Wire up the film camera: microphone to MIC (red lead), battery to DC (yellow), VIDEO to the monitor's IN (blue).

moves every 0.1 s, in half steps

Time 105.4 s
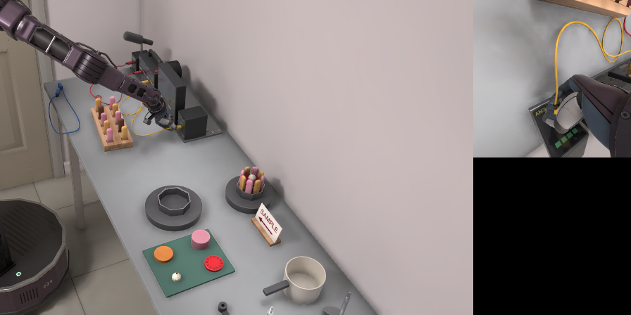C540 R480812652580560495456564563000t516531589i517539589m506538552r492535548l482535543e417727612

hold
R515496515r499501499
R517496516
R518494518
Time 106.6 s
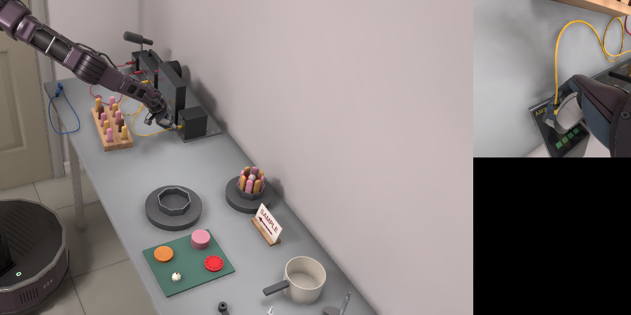C540 R480813652580560496456564563000t516531589i517539589m506538552r491536547l482535543e417728612

R488498498
R488498498
Rt499507497i501494496
hold
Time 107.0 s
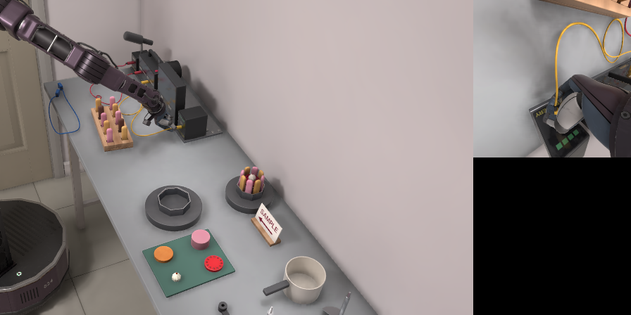C540 R479813652580560496456564563000t515531590i517539590m506538552r491536547l482535543e417726610

Rt500508497
hold
Rt500505498i501497497m500500501
Rt499495502i499510502m500499504r500500501l500500502
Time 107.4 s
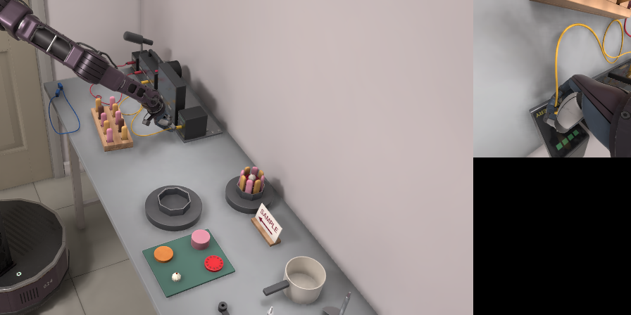C540 R479813651580560496456564563000t515531590i517539591m506538553r491536547l482535543e417726610

Rt498483503i497522503m500499505r500498506l501498504
Rt497477502i496530502m500499508r501498507l500499504
Rt498481500i497524500
Rm500500505r500500504l500500501
